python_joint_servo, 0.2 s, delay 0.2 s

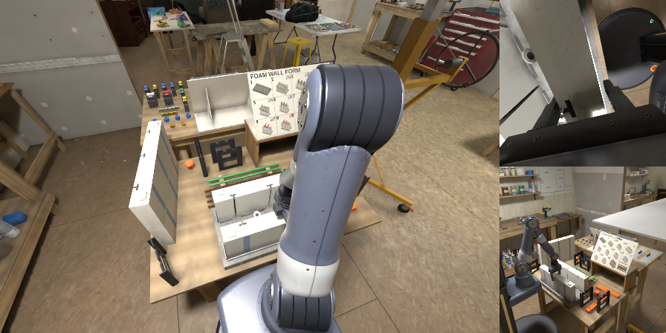R joints 25 25 126 -1 29 68, 300 -113 163, 0 -1 -100, -100 4 0, 70. Torso joints 475. Base. Head -20 47. Camera 15 125 821, 64 -24 -73, -35 -94 0
arm.servo_j([0.437, 0.433, 2.197, -0.011, 0.509, 1.182])
arm.gripper.move(0.070)
torso.move(0.475)
base.move(0.000, 0.000, 0.000)
head.move(-0.355, 0.819)

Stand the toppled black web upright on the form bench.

arm.servo_j([0.440, 0.420, 2.194, -0.010, 0.524, 1.178])
arm.gripper.move(0.080)
